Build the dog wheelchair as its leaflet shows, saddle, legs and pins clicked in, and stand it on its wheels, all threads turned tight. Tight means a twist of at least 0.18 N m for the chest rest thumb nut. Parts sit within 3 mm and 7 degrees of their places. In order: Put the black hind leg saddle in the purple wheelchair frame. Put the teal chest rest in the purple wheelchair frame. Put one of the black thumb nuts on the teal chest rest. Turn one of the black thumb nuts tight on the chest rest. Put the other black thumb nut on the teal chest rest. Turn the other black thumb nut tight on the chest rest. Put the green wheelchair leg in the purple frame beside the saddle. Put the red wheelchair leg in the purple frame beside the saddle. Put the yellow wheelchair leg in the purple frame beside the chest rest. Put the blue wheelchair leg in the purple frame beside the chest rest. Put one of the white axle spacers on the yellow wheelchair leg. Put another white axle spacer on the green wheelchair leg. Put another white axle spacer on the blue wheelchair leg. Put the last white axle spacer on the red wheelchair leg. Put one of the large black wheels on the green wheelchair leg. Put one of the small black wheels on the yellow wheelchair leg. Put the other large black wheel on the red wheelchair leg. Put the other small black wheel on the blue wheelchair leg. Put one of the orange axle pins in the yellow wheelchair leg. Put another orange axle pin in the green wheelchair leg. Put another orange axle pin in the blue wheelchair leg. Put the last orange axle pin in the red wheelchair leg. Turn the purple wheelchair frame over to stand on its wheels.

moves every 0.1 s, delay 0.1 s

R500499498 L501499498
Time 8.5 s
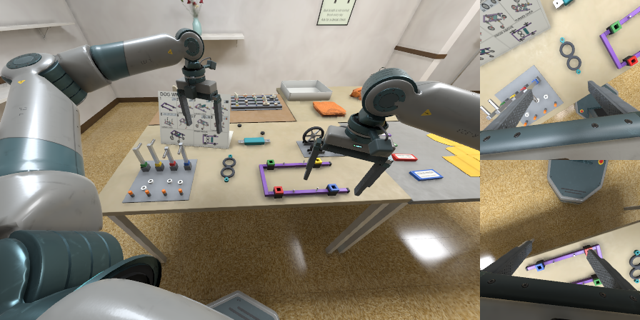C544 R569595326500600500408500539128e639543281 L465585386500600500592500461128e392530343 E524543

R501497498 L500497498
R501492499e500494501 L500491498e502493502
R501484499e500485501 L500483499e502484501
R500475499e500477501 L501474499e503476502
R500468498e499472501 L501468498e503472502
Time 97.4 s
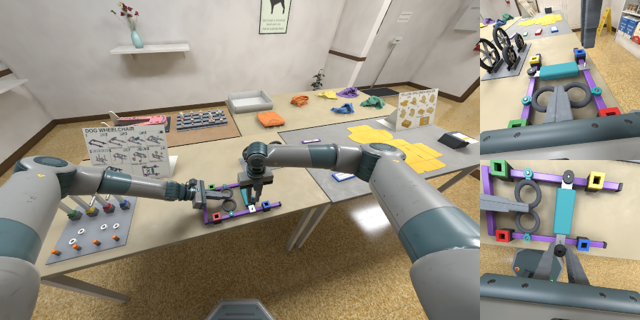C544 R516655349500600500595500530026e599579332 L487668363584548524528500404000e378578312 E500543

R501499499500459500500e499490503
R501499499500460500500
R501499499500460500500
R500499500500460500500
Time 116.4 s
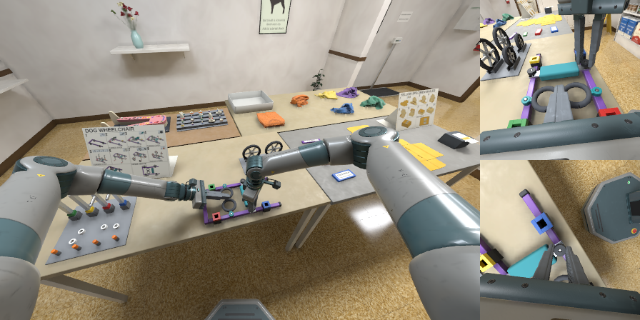C544 R516670349500600499457499410026e592568336 L487668363584548524528500404000e378578313 E500543

R501500500500544500500
R501500499500562500500e502509498
R501500499500569500500
R501500499500571500500
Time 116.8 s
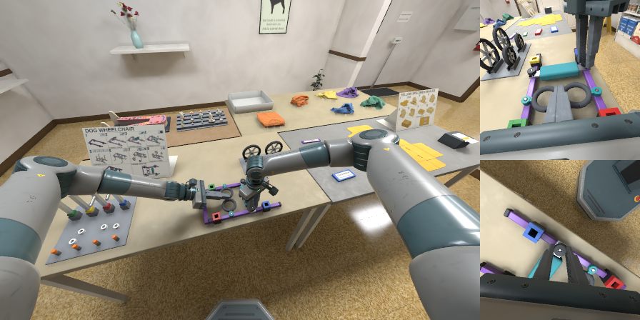C544 R516670349500600499419499441026e593570336 L487668363584548524528500404000e378578313 E500543

R501499499500572499500
R500499499500572499500
R500499499500572499500
R500499499500572500500
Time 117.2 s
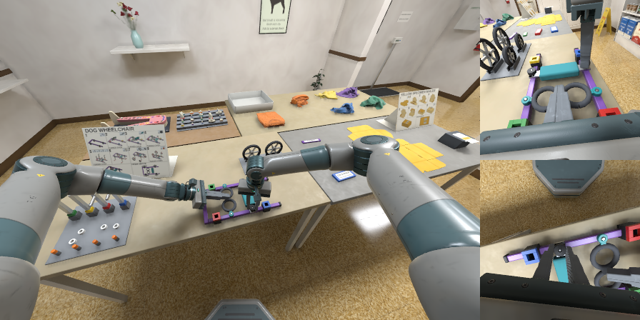C544 R516670349500600499402500521026e595574335 L487668363584548524528500404000e378578312 E500543

R500499499500572500500e502513496
R500499499500572500500
R500499499500572500500
R500499499500572500500
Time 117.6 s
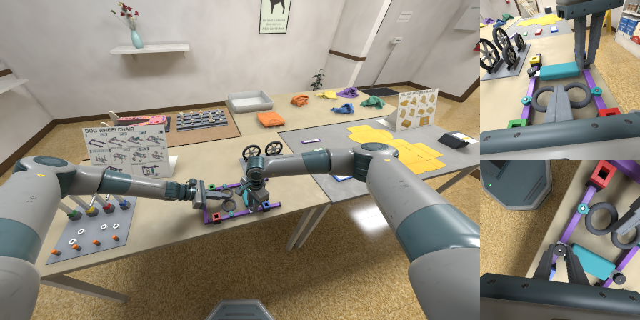C544 R516670349500600500461500592026e597580333 L487668363584548524528500404000e378578312 E500543

R500499500499572500500
R500499500499572500500
R500499500499573500500e500516495
R500499500500573500500
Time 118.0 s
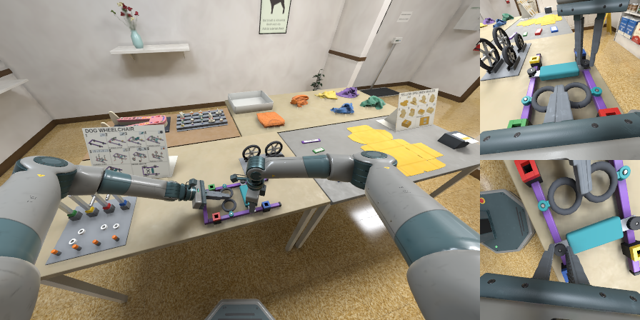C544 R516670349500600500533501594026e597585331 L487668363584548524528500404000e378578312 E500543

R500499500500572500500
R500499500500572500500
R500499500500572499500
R500499500500572499500
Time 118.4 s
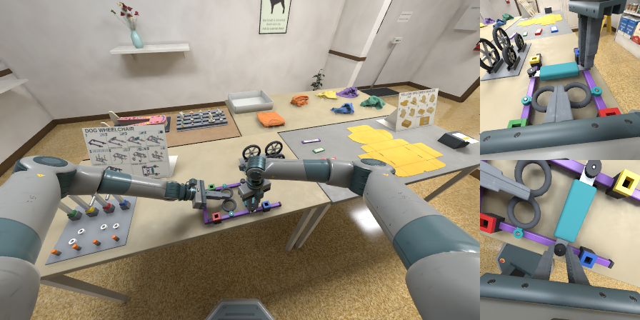C544 R516670349500600499596500528026e598592328 L487668363584548524528500404000e378578312 E500543

R500499500500572499500e498518493
R500499500500572500500
R500499500500572499500
R500499500500572499500
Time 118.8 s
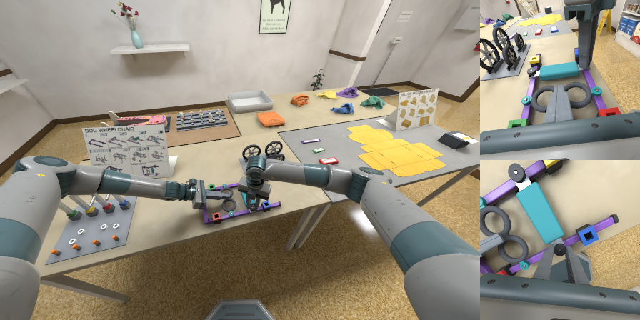C544 R516670349500600499584500446026e598599325 L487668363584548524528500404000e378578312 E500543

R500499500500572499500e495519492
R500499499500572499500
R500499499500570499500
R501499499500551499500
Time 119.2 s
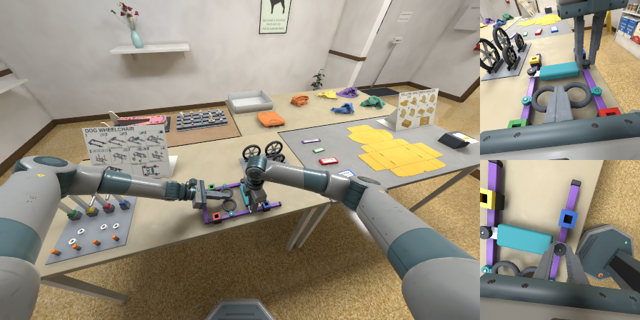C544 R516670349500600500526500404026e597604323 L487668363584548524528500404000e378578312 E500543

R501499499499528500500
hold
hold
hold
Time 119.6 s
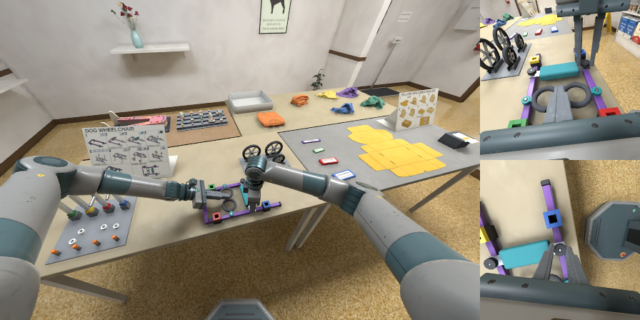C544 R516670349500600500492500400026e596608321 L487668363584548524528500404000e378578312 E500543

R501499498500500500512
hold
hold
hold
